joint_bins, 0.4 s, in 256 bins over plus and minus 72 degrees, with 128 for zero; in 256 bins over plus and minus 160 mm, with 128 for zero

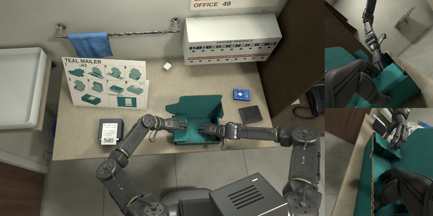R joints 67 38 -113 96 45 -24 27, 450 -81 817, -1 -3 -100, 54 84 -3, 81, tips 13 -7 103, 18 89 104, 4 89 106, -11 90 102, -23 87 86. L joints 40 38 -63 79 117 -53 -85, 473 79 876, 0 -39 -92, 1 92 -39, 59, tips 13 -3 104, 18 -74 106, 3 -74 105, -10 -75 102, -23 -77 91. Torso joints 816. Base. Camera 110 182 2052, 39 -2 -92, -7 -100 -1

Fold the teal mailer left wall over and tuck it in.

128 128 128 128 128 128 128 255 128 128 128 128 128 128 128 128 128 128 128 128 128 128 128 137 126 116 133 109 131 149 177 128 128 128 128 128 128 128 128 128 128 128 128 128 128 128 128 128 128 128
